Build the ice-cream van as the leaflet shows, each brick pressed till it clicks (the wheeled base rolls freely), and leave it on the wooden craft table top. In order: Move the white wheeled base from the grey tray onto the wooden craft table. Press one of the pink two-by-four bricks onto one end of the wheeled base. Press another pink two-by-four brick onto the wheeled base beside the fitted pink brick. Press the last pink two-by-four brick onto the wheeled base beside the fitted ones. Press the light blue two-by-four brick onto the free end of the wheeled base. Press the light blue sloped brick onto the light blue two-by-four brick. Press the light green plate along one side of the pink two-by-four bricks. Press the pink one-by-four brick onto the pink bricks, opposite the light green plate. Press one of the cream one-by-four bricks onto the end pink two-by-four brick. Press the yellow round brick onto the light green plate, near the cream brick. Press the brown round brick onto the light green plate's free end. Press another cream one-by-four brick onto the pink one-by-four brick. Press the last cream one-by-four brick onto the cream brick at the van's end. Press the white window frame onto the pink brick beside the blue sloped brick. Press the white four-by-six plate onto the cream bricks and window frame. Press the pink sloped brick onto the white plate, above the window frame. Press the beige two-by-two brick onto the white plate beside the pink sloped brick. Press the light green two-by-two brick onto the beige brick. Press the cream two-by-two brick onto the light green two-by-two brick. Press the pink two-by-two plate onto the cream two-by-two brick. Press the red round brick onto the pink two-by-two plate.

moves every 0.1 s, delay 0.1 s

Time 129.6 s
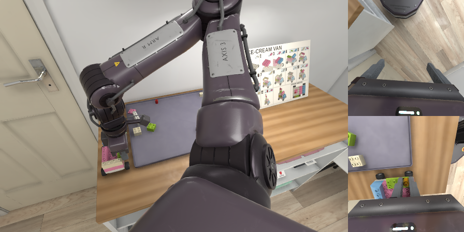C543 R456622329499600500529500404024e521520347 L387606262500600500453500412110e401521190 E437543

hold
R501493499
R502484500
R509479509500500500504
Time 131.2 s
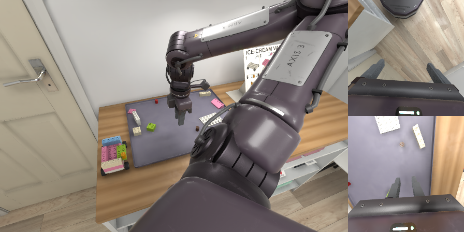C543 R507615364500600500529500404028e563514327 L387606262500600500453500412110e401521190 E437543

R544517514
R535519509
R522519505
R510514502
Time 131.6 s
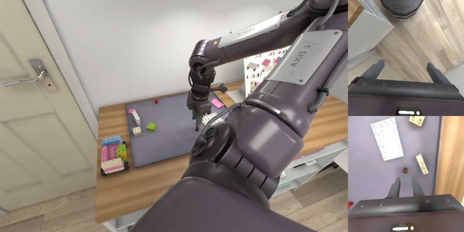C543 R524623370500600500529500404028e566513322 L387606262500600500453500412110e401521190 E437543

R503506499
hold
hold
hold
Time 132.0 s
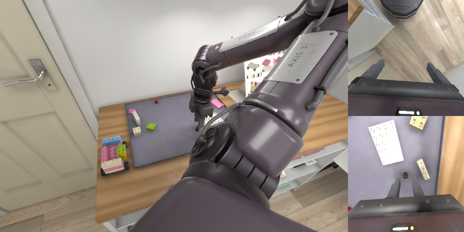C543 R525626370500600500529500404028e566514323 L387606262500600500453500412110e401521190 E437543

R500503500
R500509501
R500515500
R500517499
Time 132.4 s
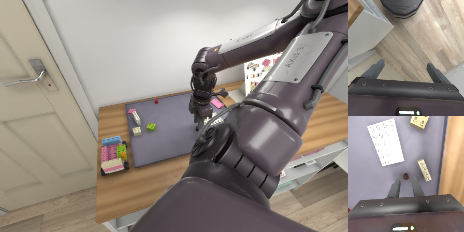C543 R525629371500600500529500404028e566515324 L387606262500600500453500412110e401521190 E437543

R500513499
R500507499
R501502498
R501501498
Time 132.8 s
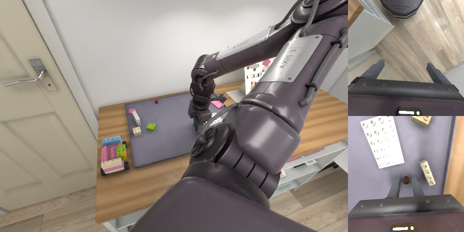C543 R525635371500600500529500404028e565518327 L387606262500600500453500412110e401521190 E437543

hold
hold
R500499499500500500472
hold
hold
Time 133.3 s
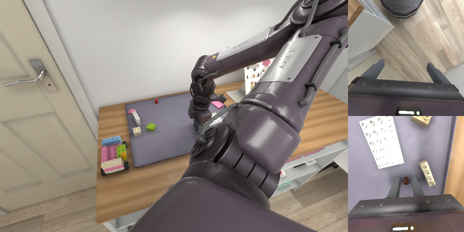C543 R525635371500600500529500404028e565518327 L387606262500600500453500412110e401521190 E437543

hold
hold
hold
R500497499
R498490498
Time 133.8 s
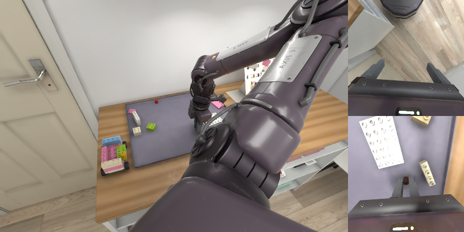C543 R525635371500600500529500404014e565518327 L387606262500600500453500412110e401521190 E437543

R494481498
R482474497
R468472495
R459476491
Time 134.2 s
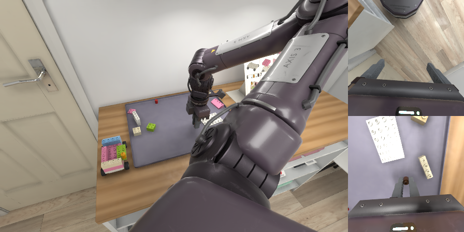C543 R519626370500600500529500404014e564516326 L387606262500600500453500412110e401521190 E437543

R454481489
R452486486
R452488484
R452490482e475511525
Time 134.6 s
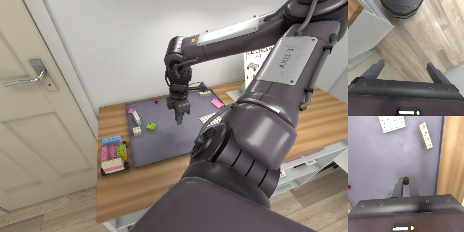C543 R501619366500600500529500404014e561520333 L387606262500600500453500412110e401521190 E437543

R453492480500500501500e466495518
R453494477e461488513
R453494474e459490512
R454496472e458491509
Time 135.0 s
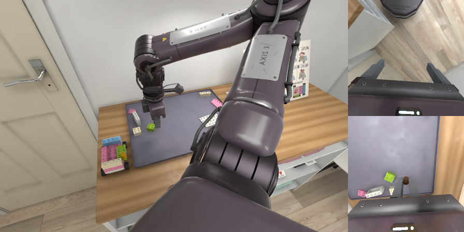C543 R480616358501600500528500404014e547519341 L387606262500600500453500412110e401521190 E437543

R456498471e457492507
R460500471e458493504
R465502472
R474505478
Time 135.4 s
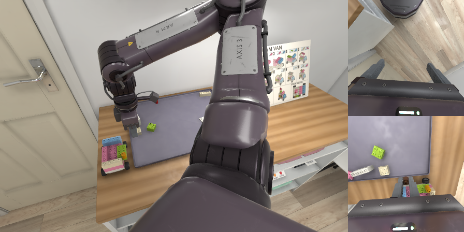C543 R460616346501600500528500404014e529516344 L387606262500600500453500412110e401521190 E437543

R484505485
R493503493
hold
hold
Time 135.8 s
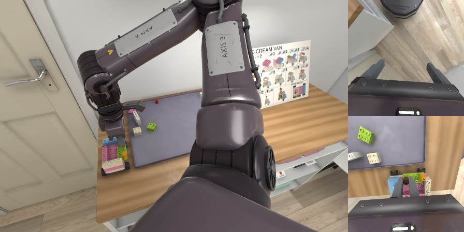C543 R452618340500600500528500404014e520514344 L387606262500600500453500412110e402521190 E437543

R500499499
hold
R500502500
R500504500
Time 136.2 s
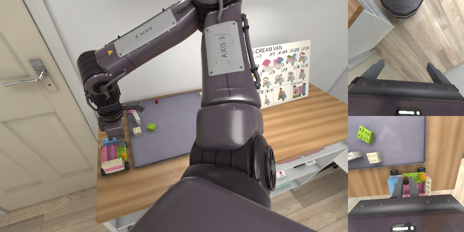C543 R452618340500600500529500404014e520514344 L387606262500600500453500412110e401521190 E437543

R500504500
R500503499
R501502499
R501501499
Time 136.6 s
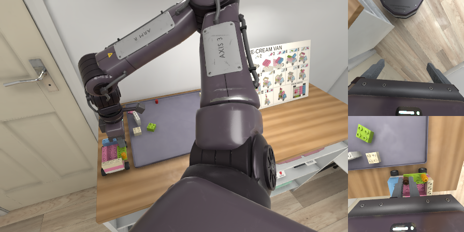C543 R452620340500600500529500404014e519515344 L387606262500600500453500412110e401521190 E437543

R501502499
R501502499
hold
hold
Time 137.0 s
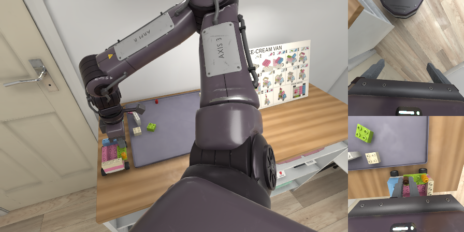C543 R452621340500600500529500404014e518515345 L387606262500600500453500412110e401521190 E437543

hold
R501500499
R500498499
R500496499
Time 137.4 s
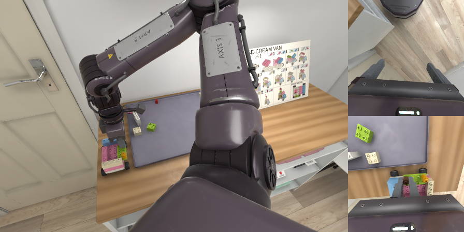C543 R452621340500600500529500404014e518515345 L387606262500600500453500412110e401521191 E437543

R501495499
hold
hold
hold
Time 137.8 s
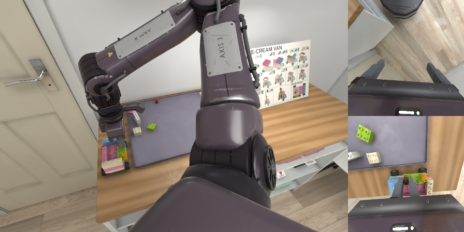C543 R452620340500600500529500404014e519515344 L387606262500600500453500412110e401521190 E437543

R500500498
R500501498
R501501498
R501502499
R501502499
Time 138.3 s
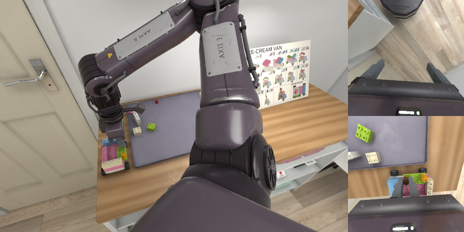C543 R452620340500600500529500404014e519515344 L387606262500600500453500412110e401521190 E437543

R501502499
hold
hold
hold
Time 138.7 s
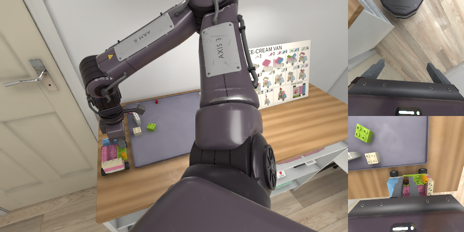C543 R452621340500600500529500404014e518515345 L387606262500600500453500412110e401521190 E437543

hold
R501502499
R501504498
hold
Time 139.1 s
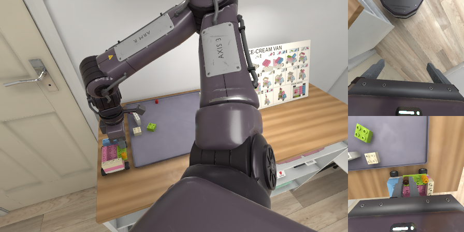C543 R452622340500600500529500404014e518515345 L387606262500600500453500412110e401521190 E437543

hold
hold
R500501500
hold
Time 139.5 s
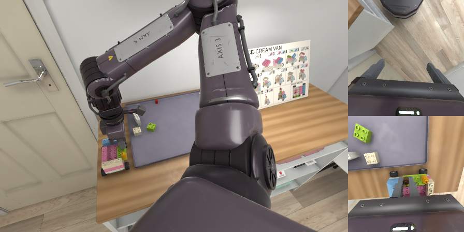C543 R452622340500600500529500404014e518516345 L387606262500600500453500412110e401521191 E437543

hold
hold
R501500498500500500510
R501500498500500500508
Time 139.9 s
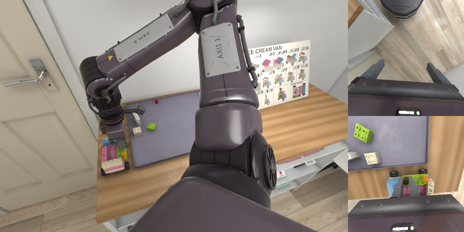C543 R452622340500600500529500404014e518516345 L387606262500600500453500412110e401521190 E437543

hold
hold
hold
R500500499
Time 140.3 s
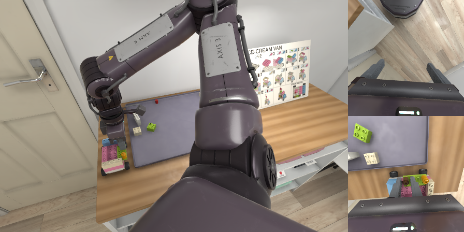C543 R452622340500600500528500404022e518516345 L387606262500600500453500412110e401521190 E437543

R501494499
R503484500
R513478506500498500506
R529479514500495500500
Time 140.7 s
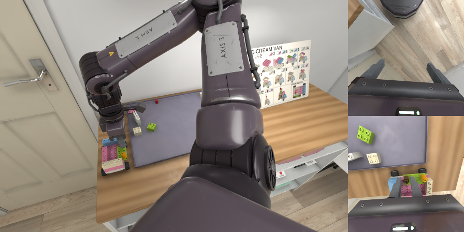C543 R453618340500600500529500404022e520515344 L387606262500600500453500412110e402521190 E437543

R542484519500494500500
R549490520500494500500
R550495518501494499500e546512493
R548498515501494499500e537494481
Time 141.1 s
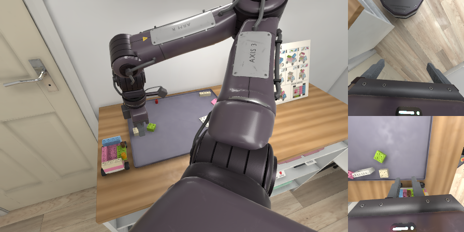C543 R474612349499600500539500408028e545520342 L387606262500600500453500412110e401521190 E437543

R548499513501494499500e533485474
R551500512500494499500e532486471
R554503511500494499500e529487469
R555505510500494500500e525487467
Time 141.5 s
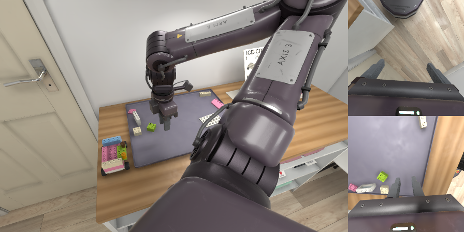C543 R493612355500600500546500411028e557516333 L387606262500600500453500412110e401521190 E437543

R554507508500494500500
R554509505501494499500e522498473
R553512503501494499500e524508478
R549517501500494500500e517507482
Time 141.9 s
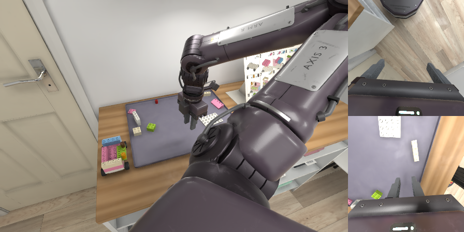C543 R517616358500600500554500416028e568512317 L387606262500600500453500412110e401521190 E437543

R541520500500494500500
R527520499500494499500
R514516499500496499500
R506508499
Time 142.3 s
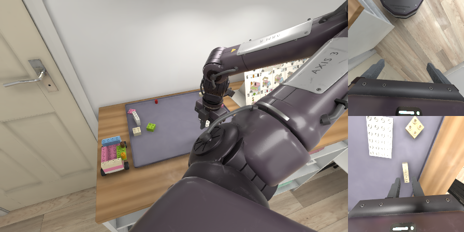C543 R532625358500600499562500421028e573513311 L387606262500600500453500412110e401521191 E437543

hold
hold
hold
R500504500
